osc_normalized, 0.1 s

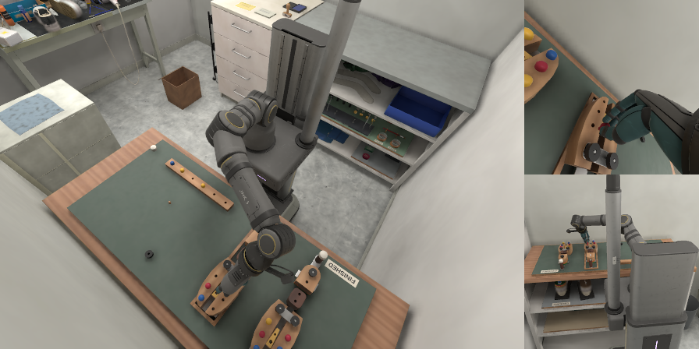R 548 286 90, -3 -14 -99, 96 -27 1, 6, tips 12 29 104, 17 47 106, 3 48 105. Base. Camera 630 386 773, -49 -30 -82, -59 80 7

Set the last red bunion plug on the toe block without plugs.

[-0.002, 0.001, -0.003, 0.000, 0.000, 0.000, 1.00, 0.000, 0.000, 0.000, 0.000, 0.000, 0.000, 0.000, 0.000, 0.000, 0.000, 0.000, 0.000]
